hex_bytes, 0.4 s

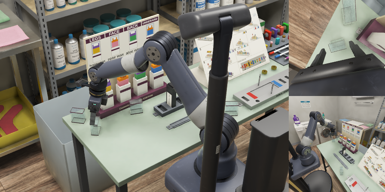R -233 1159 1452, -17 98 2, 11 0 99, 80. Base. Camera 1245, -1 59 81, 100 2 0

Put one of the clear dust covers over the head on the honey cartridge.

7DF8028D480080080046B800800800
